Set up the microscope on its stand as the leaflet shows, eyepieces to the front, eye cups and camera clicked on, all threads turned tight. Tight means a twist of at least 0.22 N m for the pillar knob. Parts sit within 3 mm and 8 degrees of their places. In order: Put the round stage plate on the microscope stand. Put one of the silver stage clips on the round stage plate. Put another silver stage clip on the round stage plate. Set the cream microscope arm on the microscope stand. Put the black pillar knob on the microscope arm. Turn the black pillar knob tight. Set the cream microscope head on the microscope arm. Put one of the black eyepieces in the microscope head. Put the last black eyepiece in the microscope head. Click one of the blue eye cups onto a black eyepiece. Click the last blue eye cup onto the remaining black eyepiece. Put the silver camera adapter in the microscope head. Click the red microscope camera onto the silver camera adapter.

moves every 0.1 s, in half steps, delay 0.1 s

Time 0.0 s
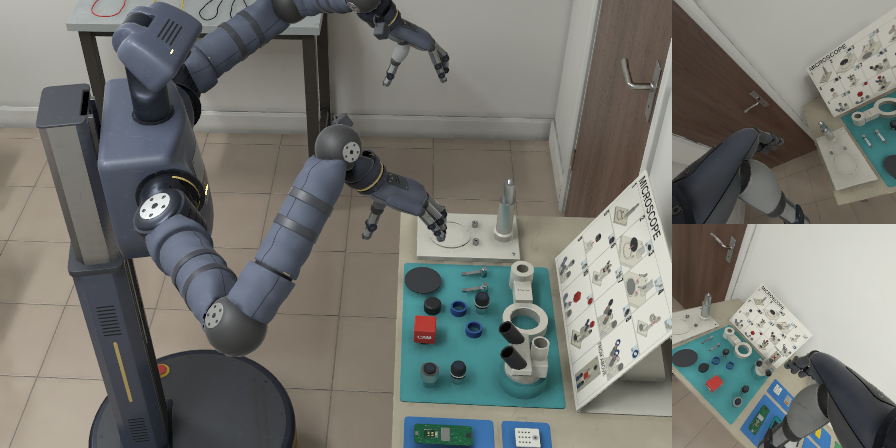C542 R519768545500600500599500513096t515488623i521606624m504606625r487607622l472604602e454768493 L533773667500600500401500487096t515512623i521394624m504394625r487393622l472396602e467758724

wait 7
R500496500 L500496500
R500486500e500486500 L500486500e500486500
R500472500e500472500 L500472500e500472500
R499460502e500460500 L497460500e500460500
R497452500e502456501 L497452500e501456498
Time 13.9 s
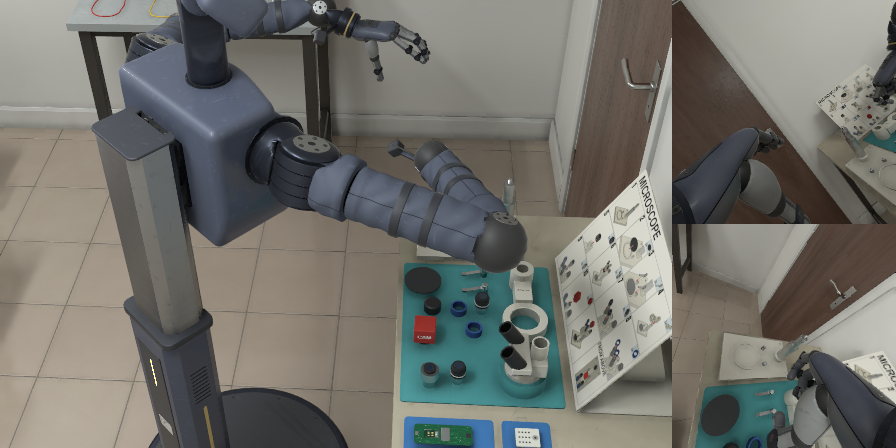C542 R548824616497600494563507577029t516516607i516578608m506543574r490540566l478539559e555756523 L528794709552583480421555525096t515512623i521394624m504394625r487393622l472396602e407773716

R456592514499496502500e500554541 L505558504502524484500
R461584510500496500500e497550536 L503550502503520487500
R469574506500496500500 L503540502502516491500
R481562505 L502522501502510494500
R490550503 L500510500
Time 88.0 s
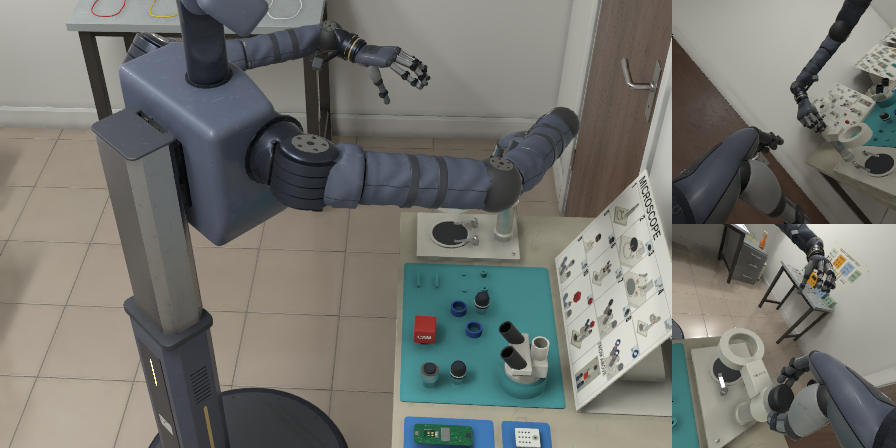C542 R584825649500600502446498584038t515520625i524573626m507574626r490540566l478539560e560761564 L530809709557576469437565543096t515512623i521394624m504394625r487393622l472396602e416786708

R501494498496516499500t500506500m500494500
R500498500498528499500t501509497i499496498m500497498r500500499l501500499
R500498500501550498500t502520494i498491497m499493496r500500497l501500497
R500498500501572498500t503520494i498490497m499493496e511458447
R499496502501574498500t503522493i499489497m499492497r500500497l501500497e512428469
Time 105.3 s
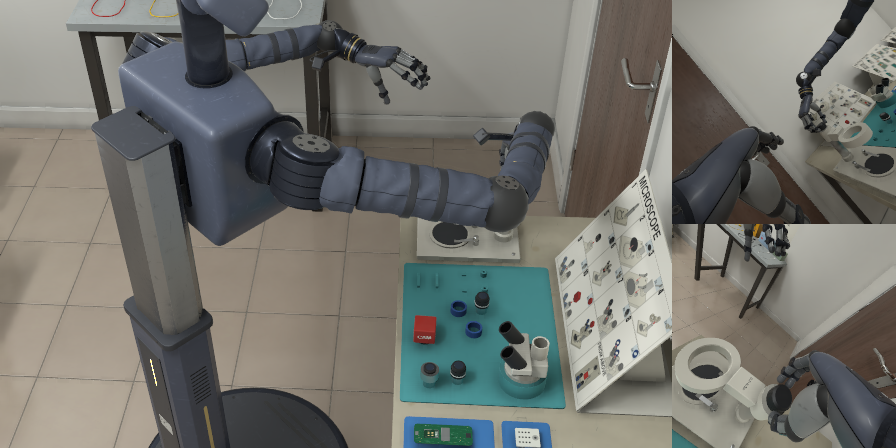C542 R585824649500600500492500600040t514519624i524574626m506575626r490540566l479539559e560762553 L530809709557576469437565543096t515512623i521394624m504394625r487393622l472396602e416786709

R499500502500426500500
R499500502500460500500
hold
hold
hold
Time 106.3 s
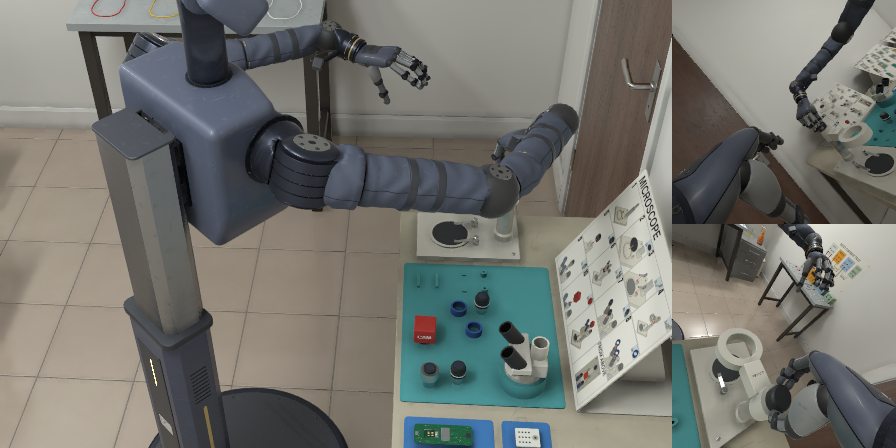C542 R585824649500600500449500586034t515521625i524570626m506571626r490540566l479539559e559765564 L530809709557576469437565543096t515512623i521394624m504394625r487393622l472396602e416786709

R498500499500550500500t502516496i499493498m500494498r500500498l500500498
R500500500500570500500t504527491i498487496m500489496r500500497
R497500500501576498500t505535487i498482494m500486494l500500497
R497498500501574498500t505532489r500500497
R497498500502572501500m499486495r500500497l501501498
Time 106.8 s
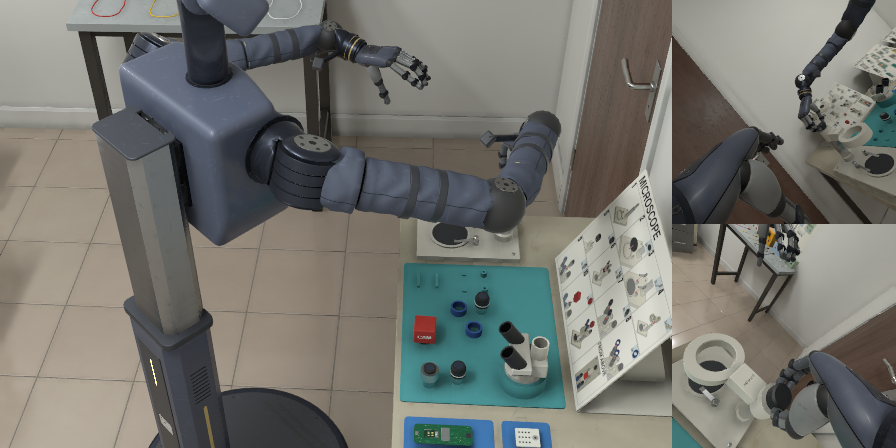C542 R585824649501600499502501600027t513525624i524567625m506567624r491540563l479539557e560762551 L530809709557576469437565543096t515512623i521394624m504394625r487393622l472396602e416786709

R497498500502570501500t507529490i497484495m499487495l501501498
R496498502500572500500t507525492i497487496m500489496r500500497l500501498
R498498503498574499500t507521494i498489497m500492497l500500498
R498498503498584499500t506518496i499490498m500493498r499501497l500500498
R498498503500596500500t506517496l500501498
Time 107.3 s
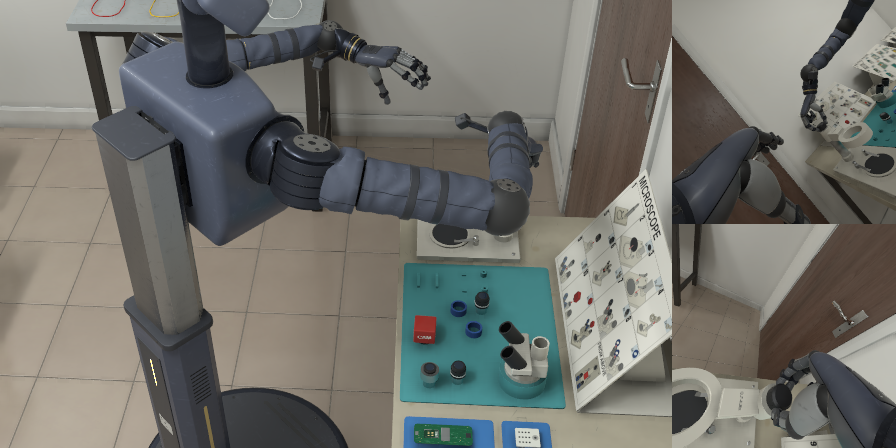C542 R585824649500600500557500582027t513525624i524567625m506567624r491540559l479540554e560761550 L530809709557576469437564543096t515512623i521394624m504394625r487393622l472396602e416786709

R498498503500602500500t505516496m500494498e493522563
R498500503498604499500t505514497i498491498r500501499l500501498
R498498503498606499500m500495498e485514593
R498498503497606500500r500502499
R499498504497604500500
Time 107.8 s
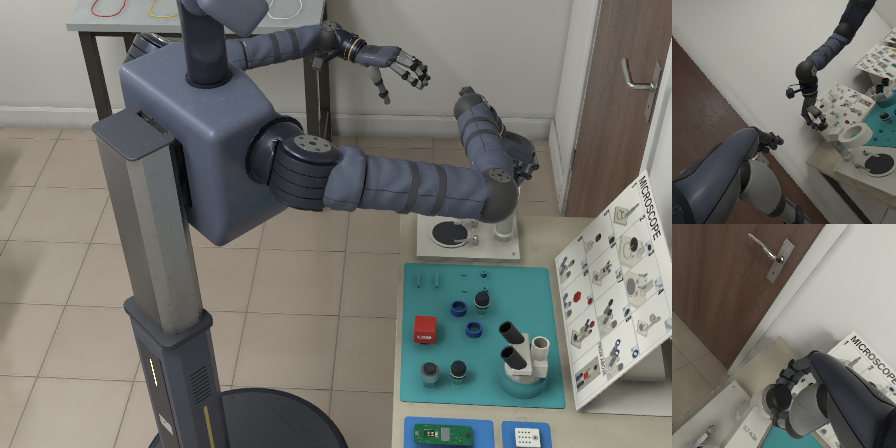C542 R585824649500600501600500496028t514524624i524568625m506567625r490542556l478542551e557767571 L530809709557576469437564543096t515512623i521394624m504394625r487393622l472396602e416786709

R499498504497604500500
R499498504499604502500e457508599
R499498504499604502500t507515497
R498498503497576500500
R498498503497534500500
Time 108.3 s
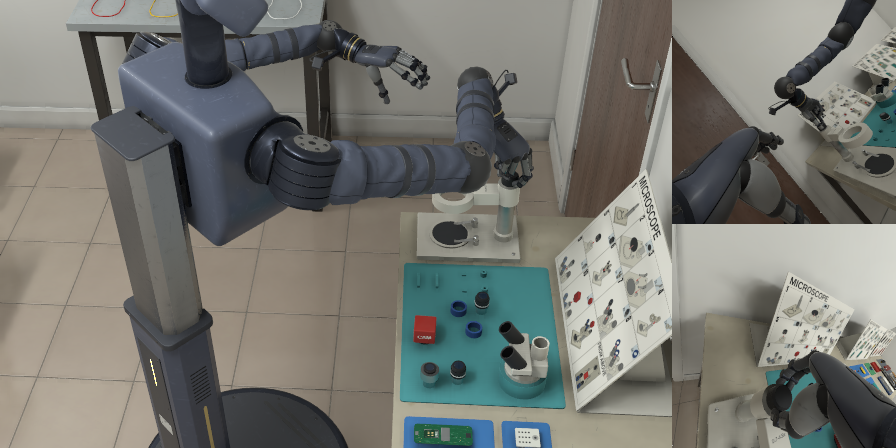C542 R585824649500600501563501422028t513524624i524567625m506567625r490543556l478542551e549770591 L529809709557576469437564543096t515512623i521394624m504394625r487393622l472396602e416786709

hold
hold
R500500500500500500500
hold
hold
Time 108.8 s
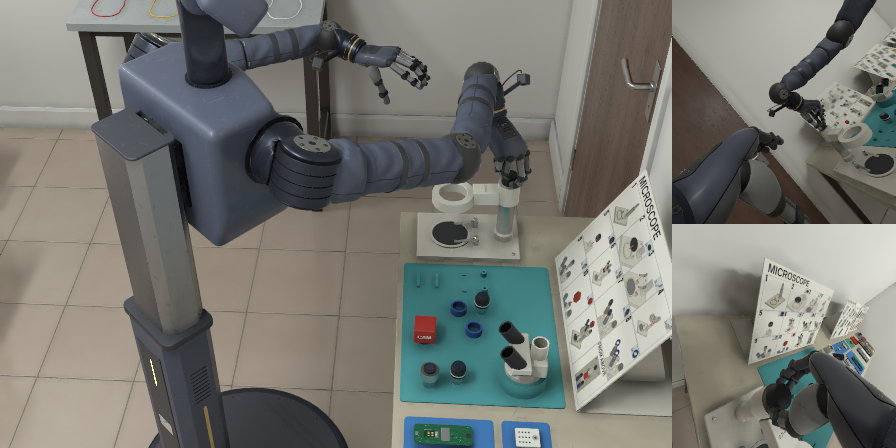C542 R584824649501600500551500414028t515525624i524568626m506568625r490543556l478542551e547770595 L529809709557576469437565543096t515512623i521394624m504394625r487393622l472396602e416786709

R502500501
Rt504510498i499492498m500495499
R500500503499496502500t501503499i500497499m500498499
R502498504499492502500t500499500i500501500m500501500
R500498503500484503500t500498500i500502500m500502500
R500498503500470503500t501497500i500503500m500503500
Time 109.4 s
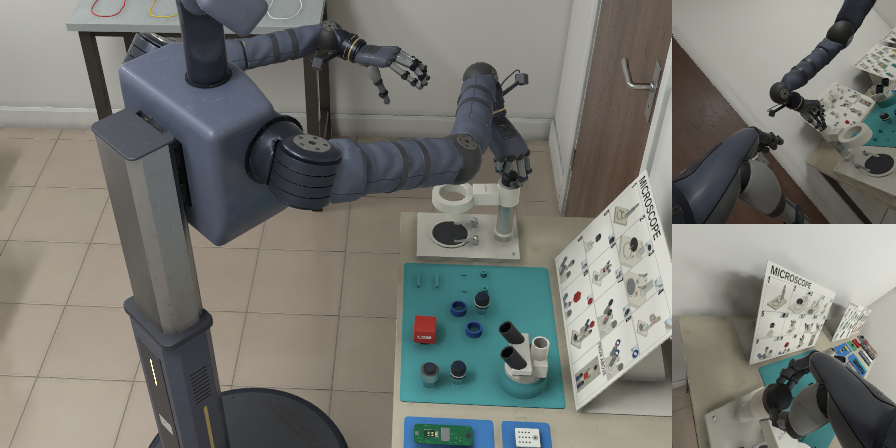C542 R585824649500600500556500417032t514523624i524571626m506570625r490543556l478542551e548770593 L530809709557576469437565543096t515512623i521394624m504394625r487393622l472396602e416786709

R500500500499442502500t500496500i500504500m500504500
R500500500500414500500i500504500m500504500r500498504l500499504
R498500499500400500500t500498500i500502500m501504500r500499504l500499503e542486408
R500500497500396500500m501501500r500498507l501498505
R500500497499396502500l500500503
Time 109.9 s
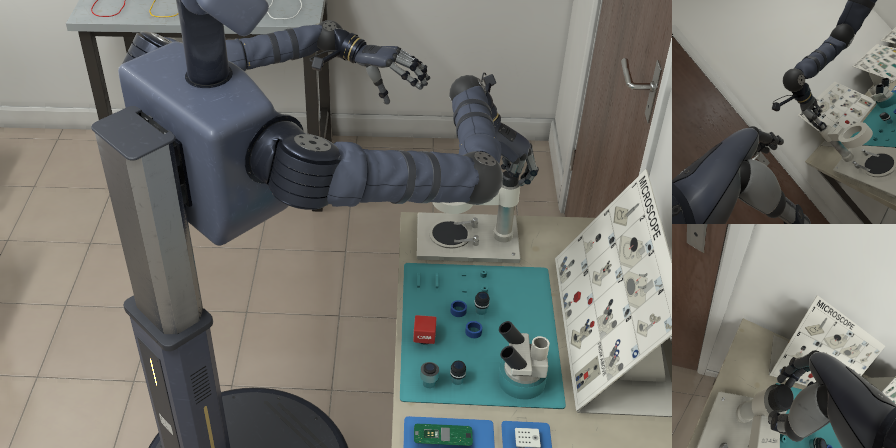C542 R585824649500600500595500469040t515519624i524575626m506575625r490541560l478541554e554769579 L530809709557576469437565543096t515512623i521394624m504394625r487393622l472396602e416786709

R498500499499398502500m500499500r500499505l500500503
R498500499502398501500r500500502l500500502e518478412
R498500499502396501500r500500502
R501498498502398501500l500500501
R503498500502402501500l500500501e506474454
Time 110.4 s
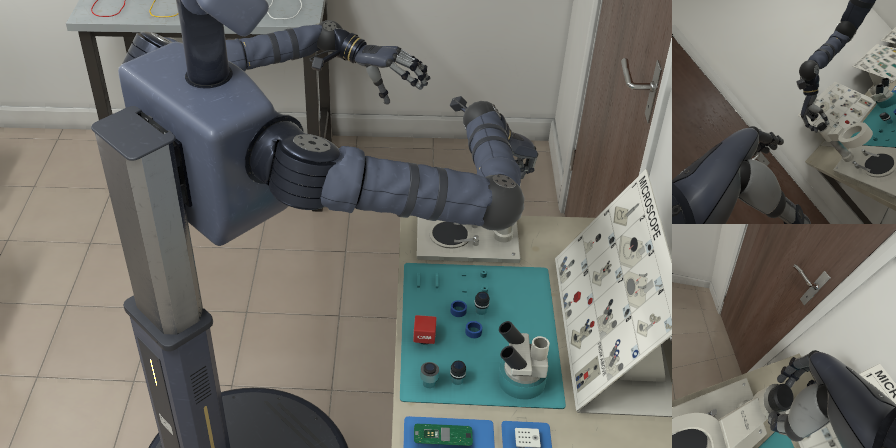C542 R584824649500600499580501559040t515519624i524575626m506575625r490540565l478540558e560764556 L530809709557576469437565543096t515512623i521394624m504394625r487393622l472396602e416786709

R503500500502414501500
R504498501502426501500
R504498501502430501500
R503496502502432501500l501499501
R502500501502432501500
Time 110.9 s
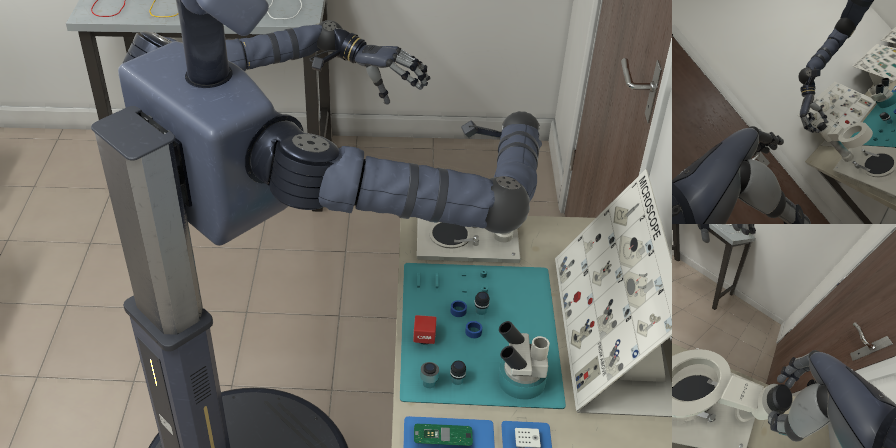C542 R585824649500600499520501598040t515519624i524575626m506575625r490540566l478540559e561760550 L530809709557576469437565543096t515512623i521394624m504394625r487393622l472396602e416786708

R500500500502430501500
R500500500500420500500
R500500500500410500500
R499500502502434501500
R499500502502470501500
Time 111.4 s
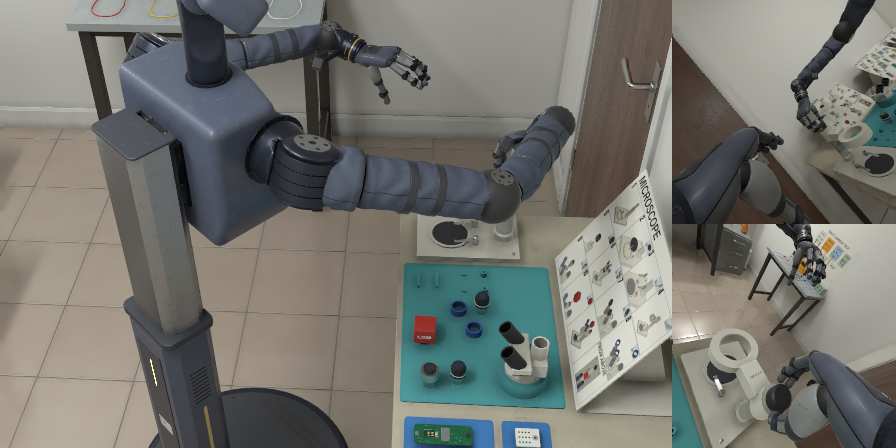C542 R585824649499600500451500587040t515519624i524575626m506575625r490540566l479539559e559765561 L530809709557576469437564543096t515512623i521394624m504394625r487393622l472396602e416786709

hold
R500498497
Rt500502500i500496500m500498500
R500500497500504497500t500505500i500494500m500495500
R500500497498508496500i500494500
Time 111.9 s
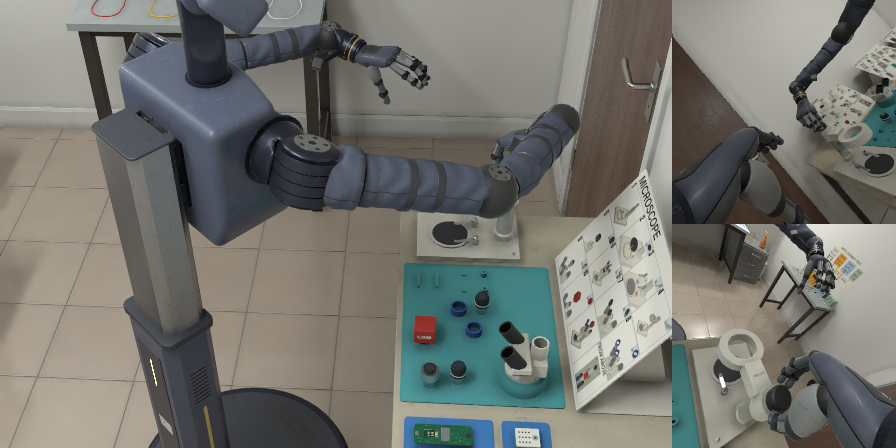C542 R584824649499600500446499584038t515520624i524573626m506573625r490540566l479539559e559765565 L530809709557576469437565543096t515512623i521394624m504394625r487393622l472396602e416786709

R500500497498516499500t500501500i500496499m500495500
R498500499500524500500t501504499i500497499m500499499
R500500497500546500500t502521494i499490497m499492497r500500498l500500498
R501500498501568498500t504535487i498483495m499485494r500500497e507484439
R500498500501578498500t505538485i497480494m499483493r500500497l501500497
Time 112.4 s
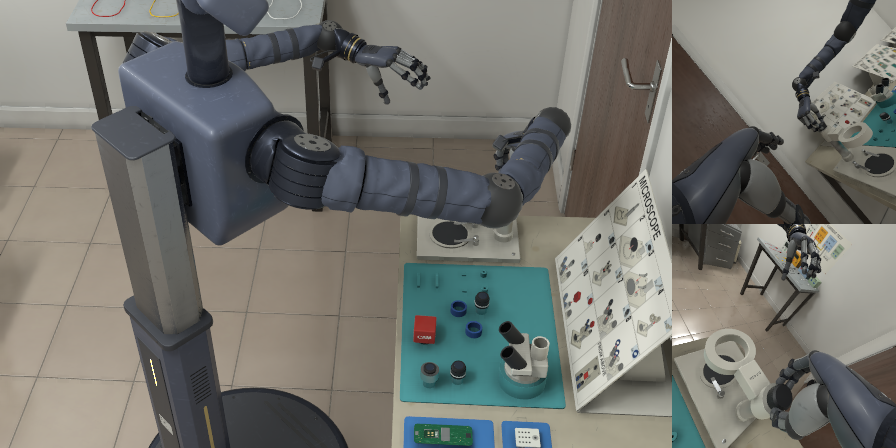C542 R585824648501600499478501598028t514525623i525568625m506569624r490540564l479539558e560764555 L530809709557576469437565543096t515512623i521394624m504394625r487393622l472396602e416786708

R500498500503576500500t504529490i497484495m500487495r500500497
R500498500502572501500t504526491i497485495r500500497l501501497
R500498500500570500500r500500497
R500500500500572500500t504524492i498487496m499488496r500500497l500500498e500502497
R501498498500574500500t503516496i498491498m499492498r500500497l500500498
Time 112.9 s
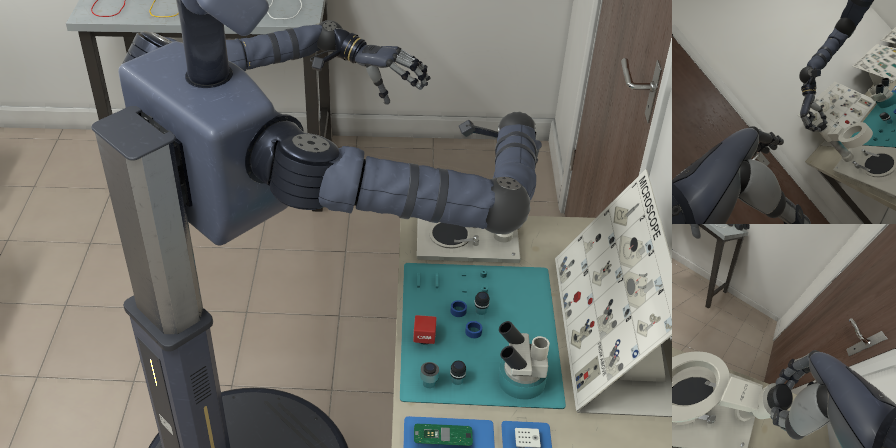C542 R584824649501600499537501593028t514525624i524567625m506569624r490540560l479540554e561760549 L530809709557576469437565543096t515512623i521394624m504394625r487393622l472396602e416786709

R501498498500582500500t503517496l500500498
R500500500501594498500t503518495i498489497m500491497r500501498l500501498
R500500500501602498500t502512497i499492498m500494498
R501500498501604498500t502513497i499491498m500493498l500501499
R501500498500604500500t502517495i499489497m500492497r499501499l500501499e486516586
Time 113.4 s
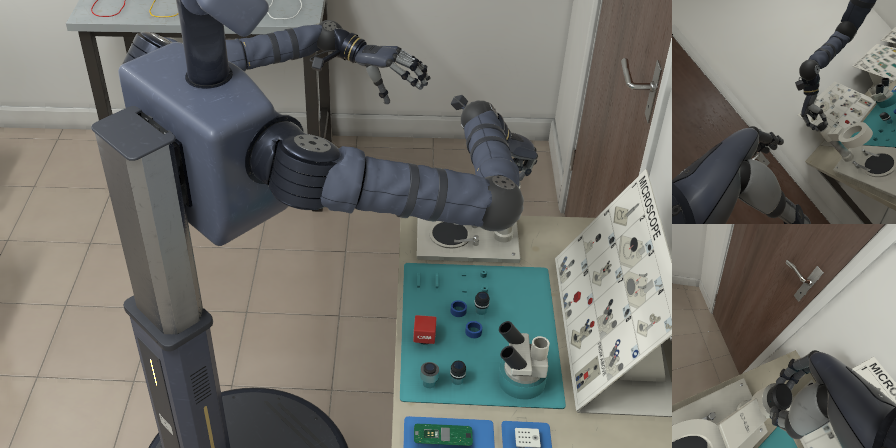C542 R584824649501600500596499528029t515525624i524568625m506569625r491541557l479541552e559766561 L530809709557576469437564543096t515512623i521394624m504394625r487393622l472396602e416786709

R501498498500604500500
R501498498498604499500t501515496i498491497m500493497r499501499
R501498498498604499500t501516496r500502499
R498498499498604499500t501518496i498491498e460506596
R498498499500604500500t502520495i499490498m500492498
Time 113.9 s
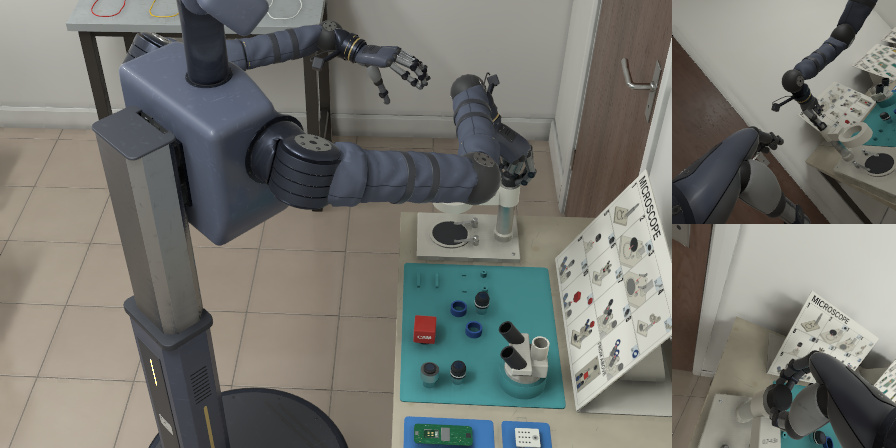C542 R585824649500600500584500445028t515524624i524567625m506568624r490542556l478541551e554770580 L530809709557576469436564543096t515512623i521394624m504394625r487393622l472396602e416786709

R497498498500580500500t502521494m500492497
R498498496498540499500t502522493i498488496m500490496
R498498496t502523493i497487496m499489496
Rt502524492
hold
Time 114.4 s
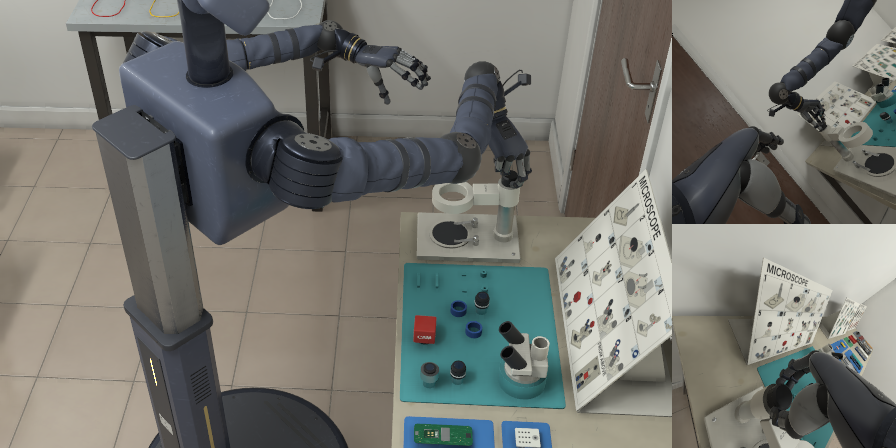C542 R585824649501600499550499413028t515525624i524568625m506568624r490543556l478541551e547770595 L530809709557576469436564543096t515512623i521394624m504394625r487393622l472396602e416786709

R498498499500500500500
hold
hold
hold
R498498496500494500500t501514496i499492498m500494498
R498498496500488500500t500502500i500499500m500499500
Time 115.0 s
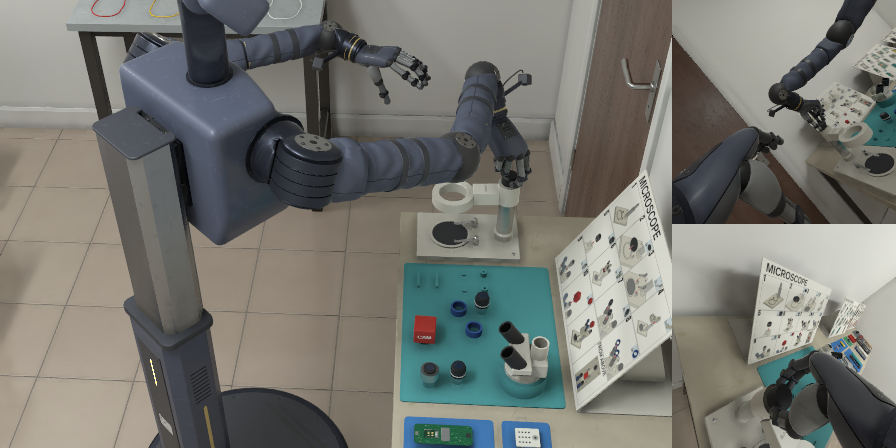C542 R585824649501600499549499413028t515525624i523568625m506568625r490543556l478541551e546770596 L530809709557576469437565543096t515512623i521394624m504394625r487393622l472396602e416786709

R497498498500480500500t500499500i500501500m500501500
R498498499500468500500t499498500i500502500m500503500
R501500498500438500500t499497500i500503500m500504500
R501500498500410500500i500503500m500504500
R500500497499398502500t500498500m500501500e542488406
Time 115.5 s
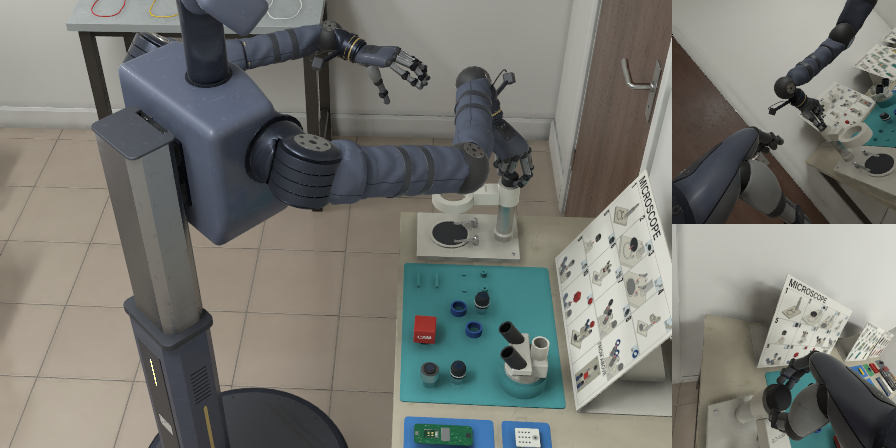C542 R585824649501600499576499435035t515521624i524572626m506572625r490543556l478541551e550771588 L530809709557576469437565543096t515512623i521394624m504394625r487393622l472396602e416786708

R500500497499396502500t500498500i500502500m500501500r500499502l500499502
R498500499500396500500t500499500r500498506l500498505
R497500500502396501500r500499505l500499504e525480405
R500500500500396503500m501501500r500499503l501498503
R500498500499396502500r500500502l501499504
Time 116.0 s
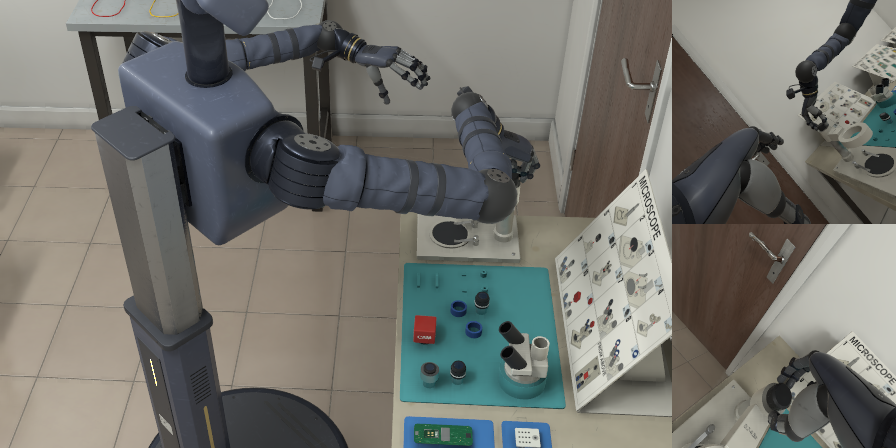C542 R584824649501600499597499525039t515520624i524574626m506574625r490541561l478540555e558767564 L530809709557576469437565543096t515512623i521394624m504394625r487393622l472396602e416786708

R500500500500398500500r500500502
R500498500502400501500r500500502e509468451
R501498498502410501500r500500502l500500501
R503496500502424501500r500500502l500500501
R503498502502430501500
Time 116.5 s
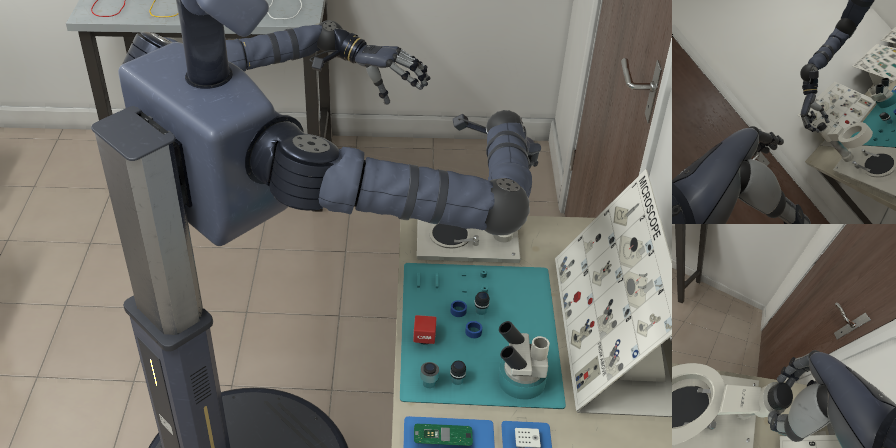C542 R584824648501600498543501590040t515519624i524574626m507574625r490541564l479539559e561761549 L530809709557576469437565543096t515512623i521394624m504394625r487393622l472396602e416786709

R503498502503432502500r500499501
R502500501502430501500r500499501
R500500500500428500500
R500500500500420500500
R500500500500412500500
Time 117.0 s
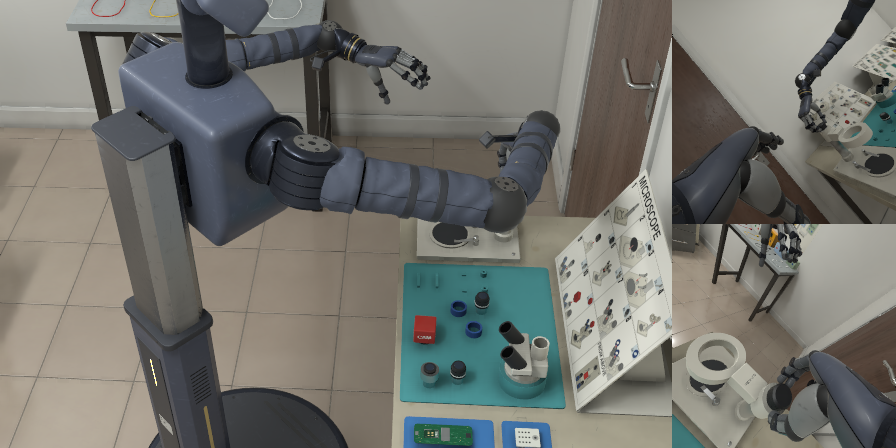C542 R584824648501600499480501598040t515519624i524574626m507574625r490540566l479539559e560763553 L530809709557576469437564543096t515512623i521394624m504394625r487393622l472396602e416786709

R499498502500434500500
R499498502500470500500
hold
R500500497500500500500
Rt500502500i500497499m500498500
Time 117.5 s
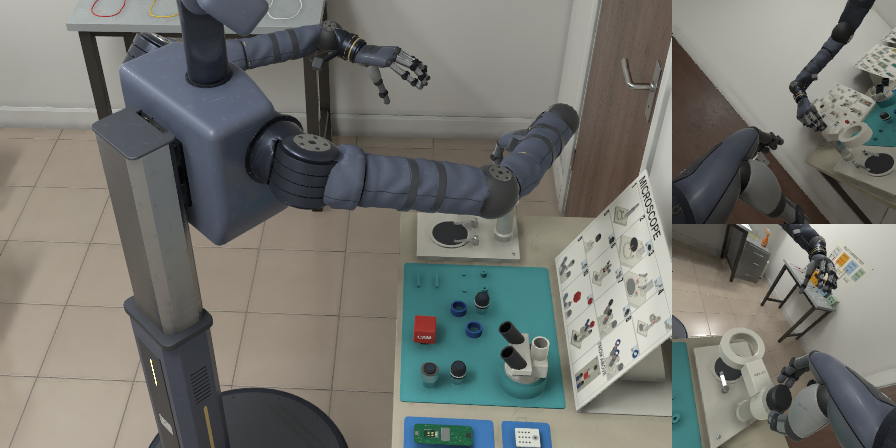C542 R584824649501600500445501584040t515519624i524574626m507574625r490540566l479539559e559765564 L530809709557576469437565543096t515512623i521394624m504394625r487393622l472396602e416786709

R499502502500504500500t500505500i500494499m500496500
R500502503499508502500i500495500m500496500
R500502500499516502500t500504500i500497500m500496500
R500500500500524500500t500503500i499500500m500499500
R500500500500544500500t501519495i499493498m499493497r500500498l500501499
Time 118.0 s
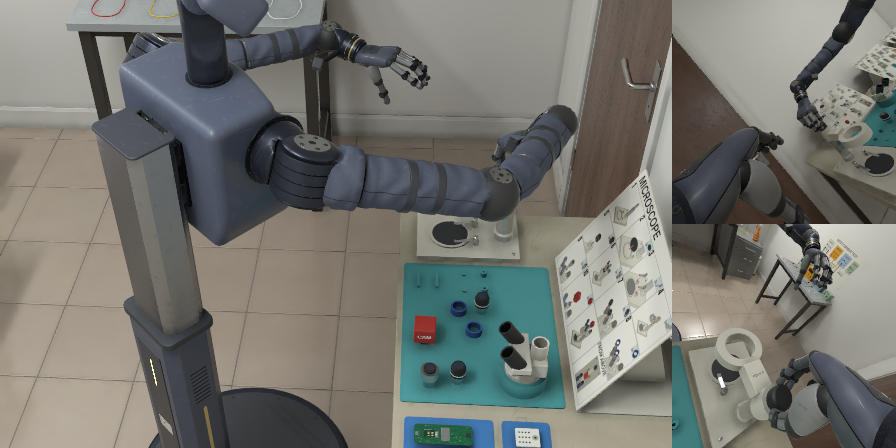C542 R584824649500600499453501588032t515522624i524569625m507570625r490540566l479539559e559765563 L530809709557576469437565543096t515512623i521394624m504394625r487393622l472396602e416786709

R500500500500568500500t504531489i498486496m499486495r500500497l501500497e508484442
R500500500501578498500t505535486i498483495m499484494r500500497l501501497
R499498502501576498500i498482495m500483494r500500497
R499498502502572501500t505536485i498481494m500482493r500500497l501500498
R499498502502570501500t504534486i498482494m500483493r500500497l500500498e501492486
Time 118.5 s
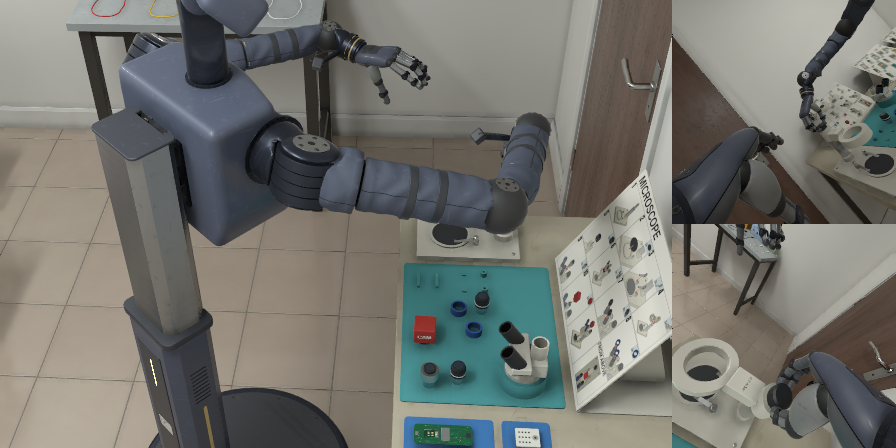C542 R585825649500600500518500598027t514526624i524567625m507569624r490540561l479540556e561760550 L530809709557576469437565543096t515512623i521394624m504394625r487393622l472396602e416786709

R497498500500572500500t504531489i498485496m499486495r500500497l500500498
R497498500500574500500t504526492i498488497m499488496r500501497l500500498
R499498502500582500500t504520495i498491498m499491498l500501498
R499498502499594502500t504515496i498493498m500493498r500501498l500501498
R500498500497602500500t504512497i498494498m500494498
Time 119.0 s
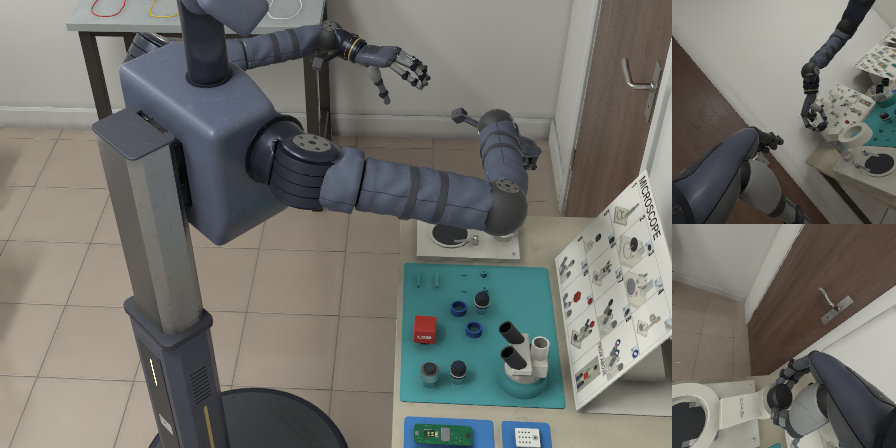C542 R584824649500600500578500562028t514525624i524568625m506569625r490541558l479540552e560763553 L530809709557576469437564543096t515512623i521394624m504394625r487393622l472396602e416786708

R500500500498606499500t504509498i499495499m500495498r499501499l500501499e491520579
R500498500498606499500t503513497i499492498m500492498l500501499
R500498500497606500500t503521494i499489497m500490497r499502499
R500498500497606500500t503525492i498487497m500488496e472516600
R500498500497606500500i498488497
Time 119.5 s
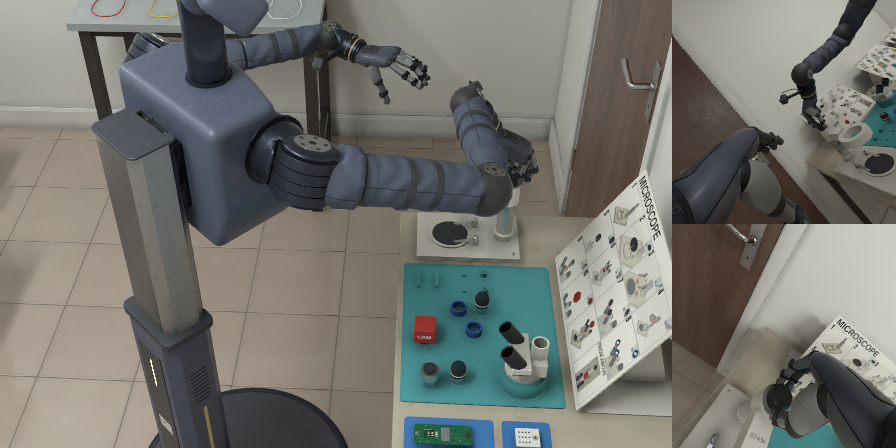C542 R585825649500600501596500473028t515525624i524567625m506568625r490543556l478542551e556769575 L530809709557576469437564543096t515512623i521394624m504394625r487393622l472396602e416786709

R500498500497606500500t504524493i498489497m499489496
R498498499499606502500t504523493i498490497m499490496
R496498499499584502500t505521494i499491498m500491497
R496498499499542502500t504520495i499492498m500492497
R497498498499512502500t504519495
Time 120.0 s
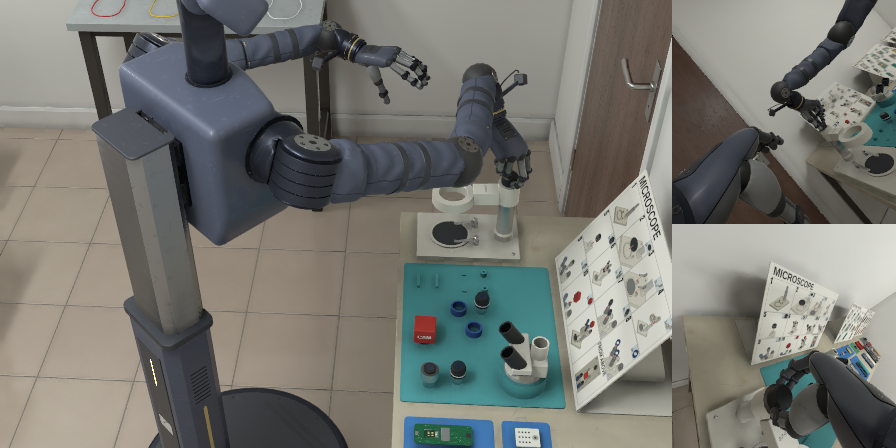C542 R585825649501600500552500415028t514525624i524568625m506569625r490543556l478542551e548771593 L530809709557576469437564543096t515512623i521394624m504394625r487393622l472396602e416786709

Rt504517495
Rt503517496
Rm500493498
hold
R496496499
hold
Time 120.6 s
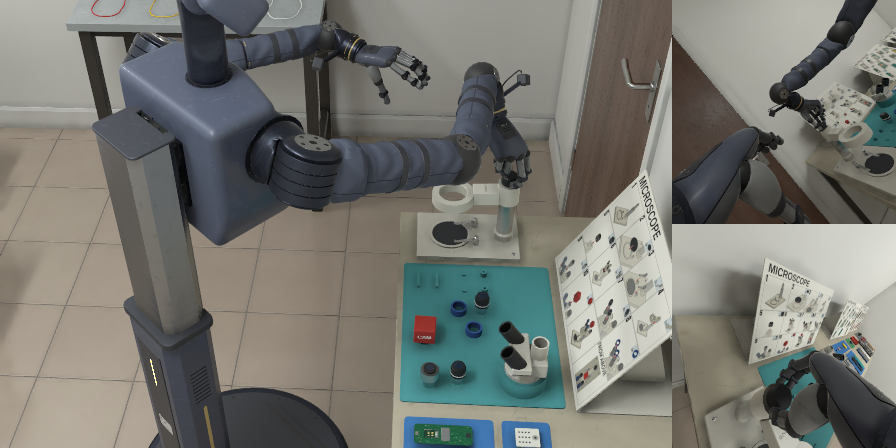C542 R584824649500600500551500414028t516525624i524568625m506569625r490543556l478542551e547770595 L530809709557576469437565543096t515512623i521394624m504394625r487393622l472396602e416786709

hold
hold
R496496499500496500500t501512497i499493498m500494498e505492497
R497496498500492500500t500504499i500498499m500498499
R498496499500484500500t500499500i500501500m500501500
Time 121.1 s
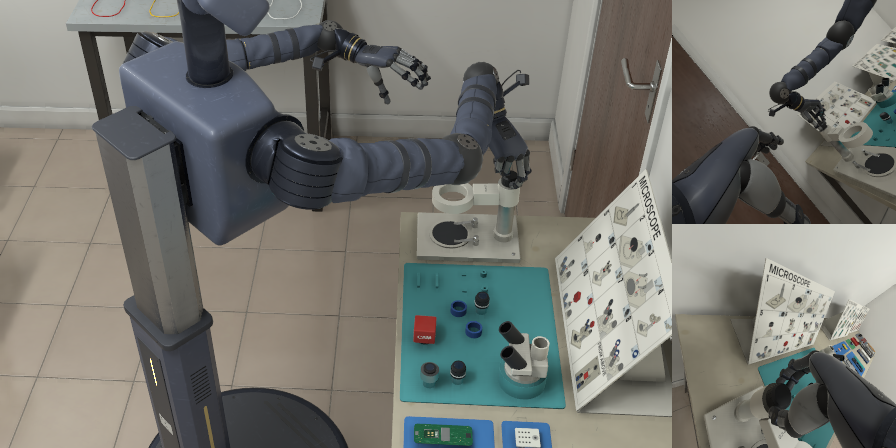C542 R584824649500600500553500415029t516524624i524569625m506569625r490543556l478542551e548769594 L530809709557576469437564543096t515512623i521394624m504394625r487393622l472396602e416786709

R498496499500470500500t499498500i500502500m500502500
R498496499500442500500t499497500i500503500m500503500
R500500500500414500500t499496500i500503500m500504500
R500502500500400500500i499503500r500498503l501498502e539490409
R500500497500398500500r501497504l501498505
